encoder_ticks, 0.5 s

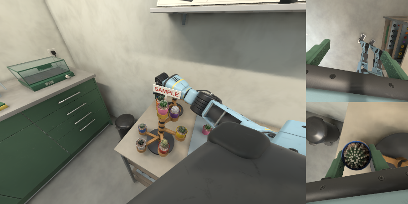R joints 84 34 -53 47 -132 74 39, 684 -444 86, 30 -17 -94, -51 -86 -1, 51. L joints 25 125 14 115 130 -91 43, 334 396 420, 0 0 -100, 26 -97 0, 110. Torso joints 463. Base. Head -32 40. Camera 149 -45 591, 65 -41 -64, -53 -85 0
3002,2430,1442,2580,546,2892,2487,51,2334,3472,2205,3355,3528,1010,2537,110,463,0,0,2048,1683,2503

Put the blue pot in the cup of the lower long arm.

2990,2418,1438,2553,543,2862,2483,38,2334,3472,2205,3355,3528,1010,2537,110,463,0,0,2048,1683,2503
